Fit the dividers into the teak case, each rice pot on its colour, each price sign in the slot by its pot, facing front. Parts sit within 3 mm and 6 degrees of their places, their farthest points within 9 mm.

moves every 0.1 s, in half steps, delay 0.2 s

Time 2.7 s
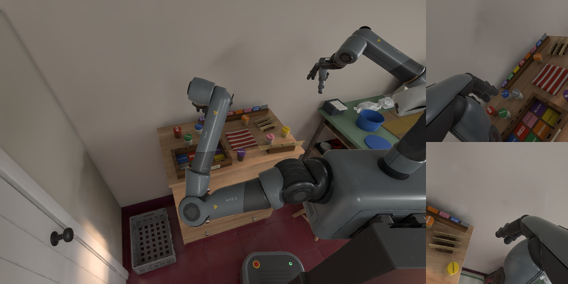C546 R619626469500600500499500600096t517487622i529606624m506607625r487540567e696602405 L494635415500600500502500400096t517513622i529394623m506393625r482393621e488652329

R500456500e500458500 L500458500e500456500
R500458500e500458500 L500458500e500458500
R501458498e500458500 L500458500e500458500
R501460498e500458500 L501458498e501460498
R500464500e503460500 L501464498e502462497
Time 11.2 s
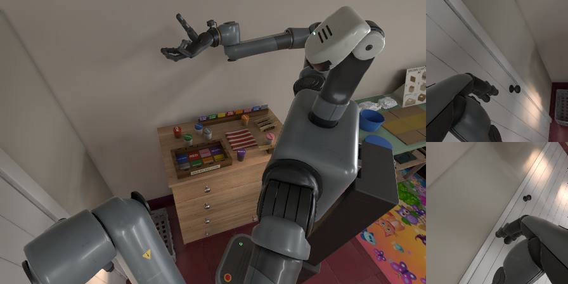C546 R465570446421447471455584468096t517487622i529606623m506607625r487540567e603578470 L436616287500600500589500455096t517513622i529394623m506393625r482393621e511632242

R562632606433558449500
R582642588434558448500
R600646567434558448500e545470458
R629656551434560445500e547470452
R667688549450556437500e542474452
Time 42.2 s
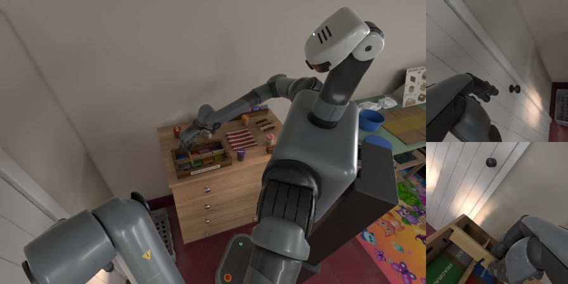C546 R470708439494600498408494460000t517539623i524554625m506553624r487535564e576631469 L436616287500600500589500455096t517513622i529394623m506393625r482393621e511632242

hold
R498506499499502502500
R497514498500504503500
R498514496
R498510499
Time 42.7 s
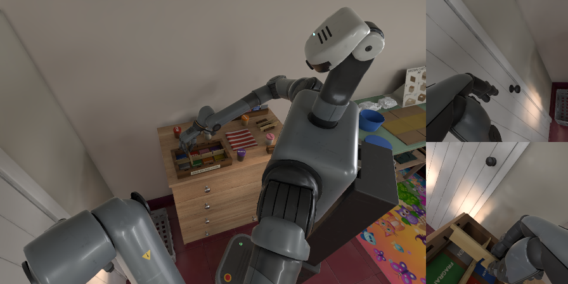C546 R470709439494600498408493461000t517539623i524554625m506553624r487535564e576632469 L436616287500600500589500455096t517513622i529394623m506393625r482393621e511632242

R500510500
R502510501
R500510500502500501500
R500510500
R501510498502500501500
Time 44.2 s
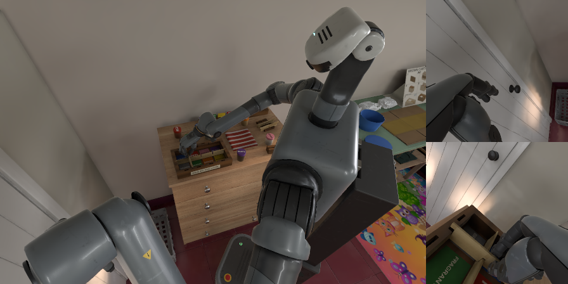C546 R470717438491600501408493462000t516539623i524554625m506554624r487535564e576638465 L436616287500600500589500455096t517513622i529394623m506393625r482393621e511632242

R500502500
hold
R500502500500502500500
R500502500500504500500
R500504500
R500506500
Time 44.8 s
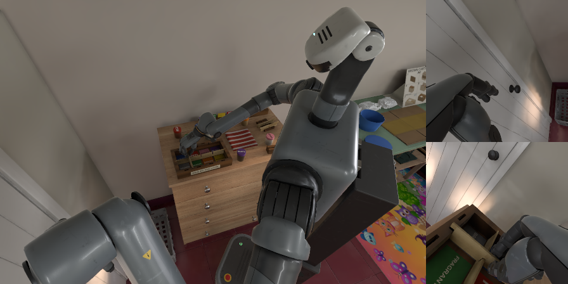C546 R470717438492600501408493462000t516539623i524554625m506554624r487535564e577638465 L436616287500600500589500455096t517513622i529394623m506393625r482393621e511632242

R500508500
R500508500
R500510500
R500510500
R500512500
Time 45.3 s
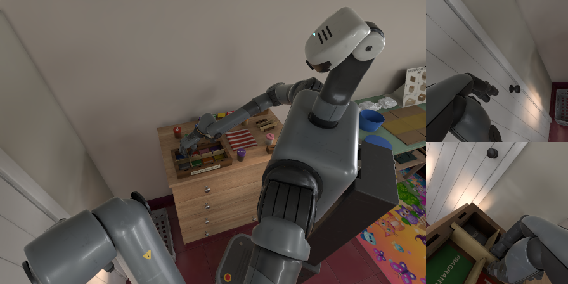C546 R470718439492600501407493463000t516539623i524554625m506554624r487535564e577639465 L436616287500600500589500455096t517513622i529394623m506393625r482393621e511632242

R500512500
hold
R500506500
hold
hold
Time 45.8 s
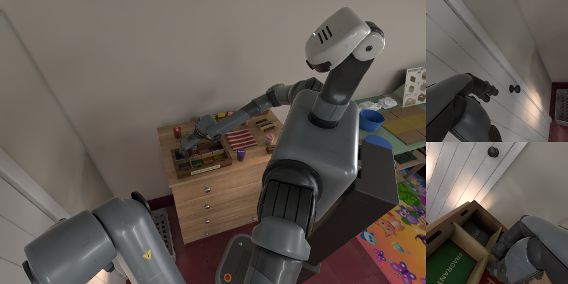C546 R470720439492600501407493463000t516539623i524554625m506554624r487535564e576640464 L436616287500600500589500455096t517513622i529394623m506393625r482393621e511632242

hold
Rt502513495i499493497m500495497
Rt499500500i500499500m500499500
Rt500499500i500501500m500501500
Rt500499500i500502500m500502500
Rt500499500i500502500m500502500
Rt500498500i500503500m500503500
Rt501491500i501511499m500508500r500502501
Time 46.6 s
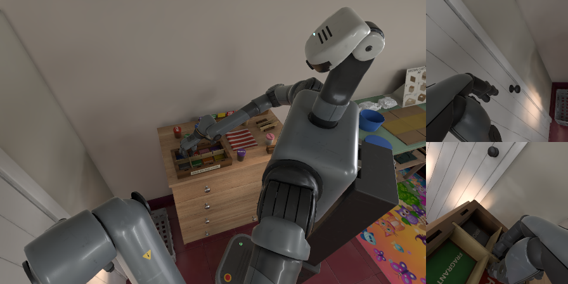C546 R470720439492600501407493463002t516537624i524555626m506555624r487535564e576641464 L436616287500600500589500455096t517513622i529394623m506393625r482393621e511632242

Rt501491500i501514499m500508500r500503502
Rt500494500i501513499r500504502
Ri501509499m500503501r500503502
hold
Rr500501501
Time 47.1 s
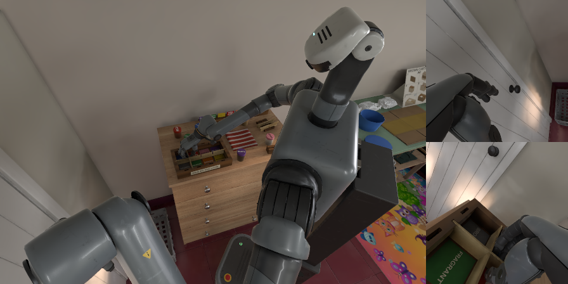C546 R470721439492600501407493464020t517529624i525567624m506564624r487538565e576641464 L436616287500600500589500455096t517513622i529394623m506393625r482393621e511632242

Ri500502501
Ri500500501
R500498497i500499501
R497496500i500498501
R498492503i500498501
R499486502i500498501
R499476502i500497500
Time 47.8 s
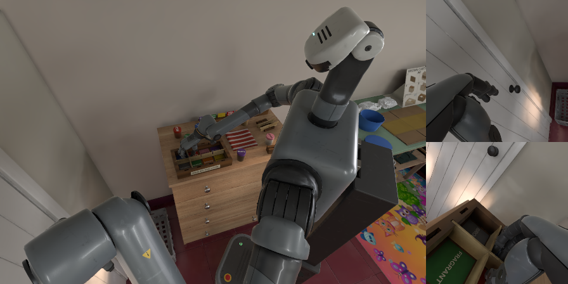C546 R470721439492600501407493464023t516528624i526569624m506565625r487540567e576640464 L436616287500600500589500455096t517513622i529394623m506393625r482393621e511632242

R499468502
R500464500
R502466501
R500474500
R500488500
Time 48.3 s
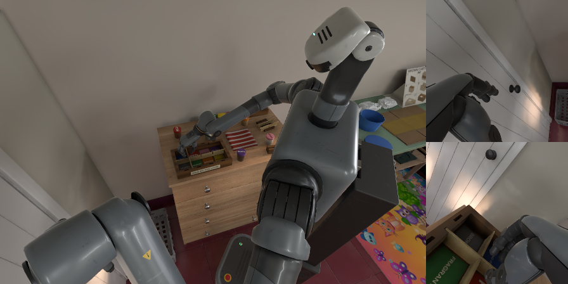C546 R469715439492600501407493463021t516528624i525566625m506565625r487540567e577637466 L436616287500600500589500455096t517513622i529394623m506393625r482393621e511632242

hold
hold
Re504508495
R500500500e514532481
Re522552466
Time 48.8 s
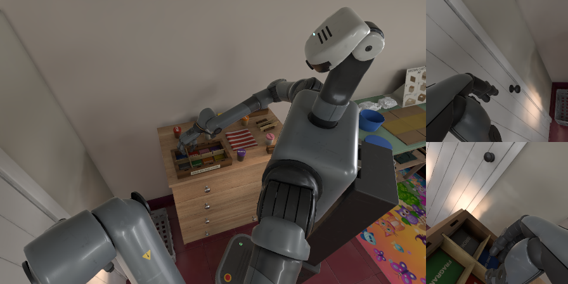C546 R469711439492600501407493463021t516528624i525566625m506565625r487540567e578636467 L436616287500600500589500455096t517513622i529394623m506393625r482393621e511632242

Re520560458
Re518562451
R499500502e515564444
Re510562438
Re506560433
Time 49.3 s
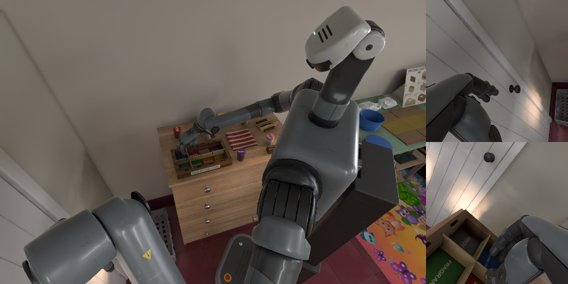C546 R469711439492600501407493463021t516528624i525566625m506565625r487540567e582648458 L436616287500600500589500455096t517513622i529394623m506393625r482393621e511632242

R500498500e500556428
Re495552422
Re487546419
R500500500e485538422
R502500501e489520450
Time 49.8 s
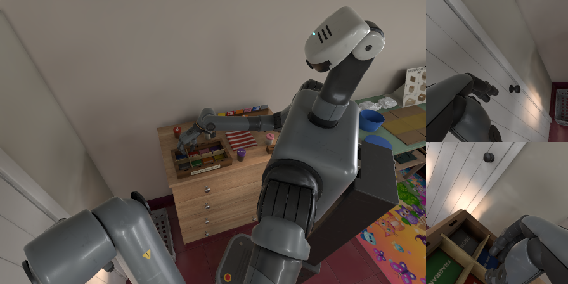C546 R469711440492600501407493463021t516528624i525566625m506565625r487540567e583664440 L436616287500600500589500455096t517513622i529394623m506393625r482393621e511632242

hold
hold
hold
hold
R502490501
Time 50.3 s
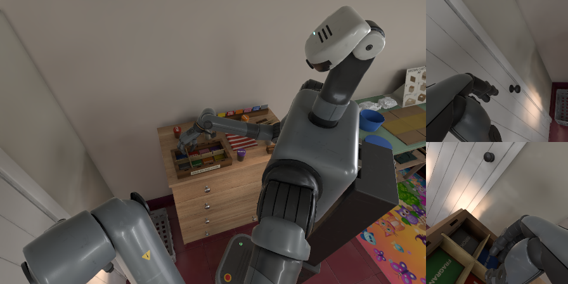C546 R469711440492600501407493463021t516528624i525566625m506565625r487540567e581669429 L436616287500600500589500455096t517513622i529394623m506393625r482393621e511632242

R509480504500502500500
R528474515500510500500
R551474532500518500500
R575484547498524499500
R591494555498528499500
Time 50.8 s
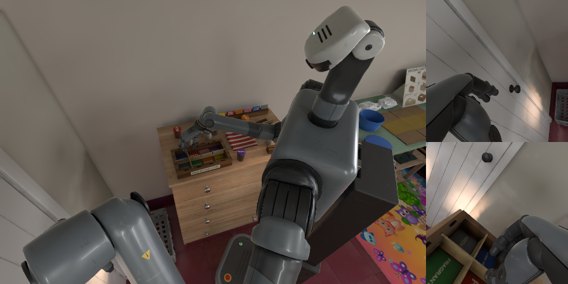C546 R472707441492600502406493466021t516528624i525566625m506565625r487540567e583669429 L436616287500600500589500455096t517513622i529394623m506393625r482393621e511632242

R597502557498530499500
R598504559500530500500e579496466
R598506559500530500500e572494461
R597506557498532499500
R596506559498532499500
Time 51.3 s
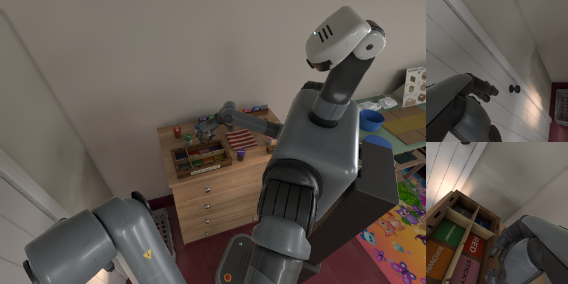C546 R495705455492600503401493491021t516528624i525566625m506565625r487540567e604668424 L436616287500600500589500455096t517513622i529394623m506393625r482393621e511632242

R596506559498530499500
R598506559498530499500
R598504559500530500500
R597504557500530500500e536486464
R597506557500532497500
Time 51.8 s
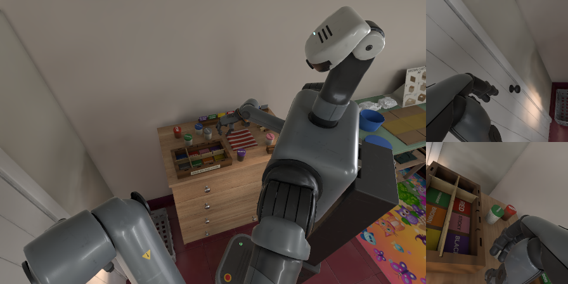C546 R521707471493600503402493520021t516528624i525566625m506565625r487540567e620664415 L436616287500600500589500455096t517513622i529394623m506393625r482393621e511632242

R597506557500532497500
R596506559500530500500
R596506559500530500500
R597506557498530499500
R598506559498532499500
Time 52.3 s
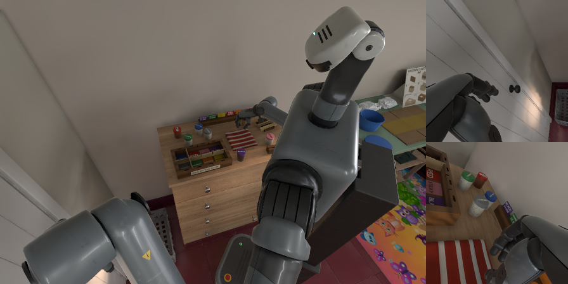C546 R547708487494600504412493547021t516528624i525566625m506565625r487540567e629660407 L436616287500600500589500455096t517513622i529394623m506393625r482393621e511632242

R596504559500532500500
R597504557500530500500
R597504557500530500500
R592508557500530500500e498502506
R584510551500528500500e494504508
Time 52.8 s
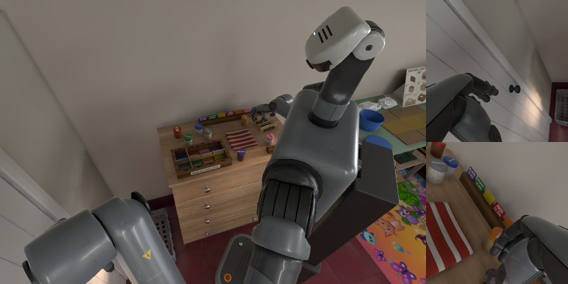C546 R571709501495600505427493568021t516528624i525566625m506565625r487540567e633658405 L436616287500600500589500455096t517513622i529394623m506393625r482393621e511632242

R568516542500522500500e495504511
R551520532501516498500
R528522515501510498500
R511518505
R502512501
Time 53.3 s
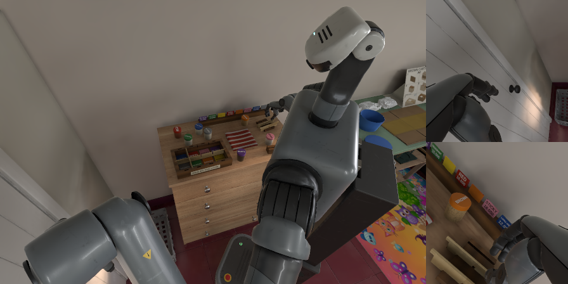C546 R594713515496600505446494584021t516528624i525566625m506565625r487540567e632658407 L436616287500600500589500455096t517513622i529394623m506393625r482393621e511632242

hold
hold
hold
R490508500498498499500
R480516500
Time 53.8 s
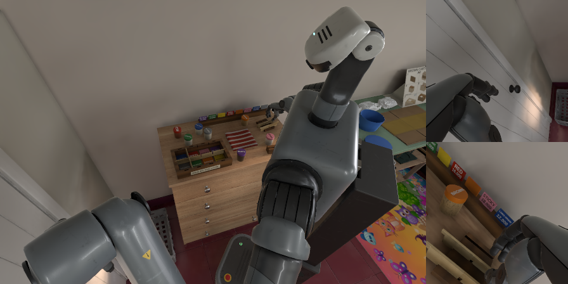C546 R595715516497600506448493585021t516528624i525566625m506565625r487540567e632658408 L436616287500600500589500455096t517513622i529394623m506393625r482393621e511632242

R483524503500498500500
R492528501
R500524500
R501516498
R501508498
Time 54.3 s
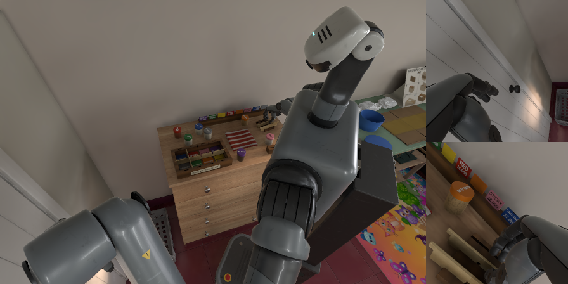C546 R592721516497600505446494584021t516528624i525566625m506565625r487540567e629660409 L436616287500600500589500455096t517513622i529394623m506393625r482393621e511632242

R500502500
hold
hold
R501502498t500503500i500496500m500496500
Rt500505500i499494500m500494500
R502502497t500505500
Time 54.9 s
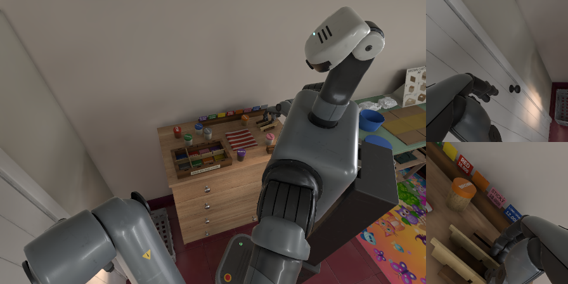C546 R593722516497600505446494584021t516528624i525566625m506565625r487540567e629660409 L436616287500600500589500455096t517513622i529394623m506393625r482393621e511632242

Rt500505500i499494500m500494500
Rt500505500i499494500m500494500
Rt500505500i499494500m500494500
Rt500505500i499494500m500494500
Rt500502499i500498499m500498499
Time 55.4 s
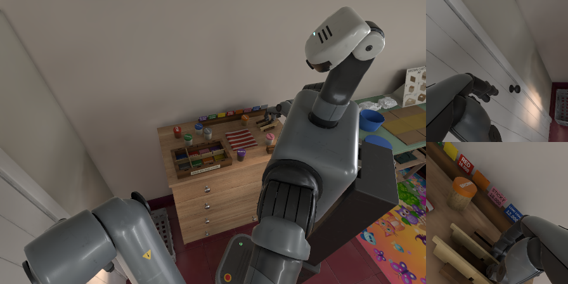C546 R593723516497600505446494584004t516536624i524557625m506556625r487540567e629660408 L436616287500600500589500455096t517513622i529394623m506393625r482393621e511632242

Rt501510496i500494497m500495497r500501499
Rt503520492i499490495m500492495r500500497
Rt504526488i499486494m500489493
R500500500t504525489r500500497
Rt503524490m500489494r500500497
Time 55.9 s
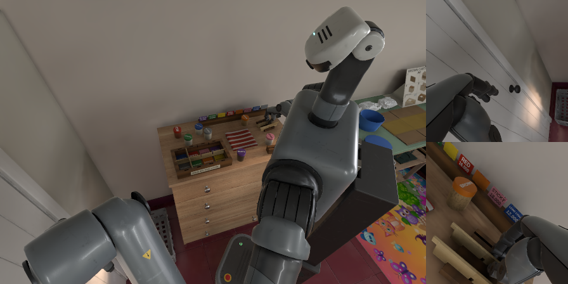C546 R593723516497600505446494584000t516538623i524554625m506553624r487540565e629660408 L436616287500600500589500455096t517513622i529394623m506393625r482393621e511632242

Rr500500497
Rt504523490r500496499
Rr500497500
Rr500497501
Rr500498502
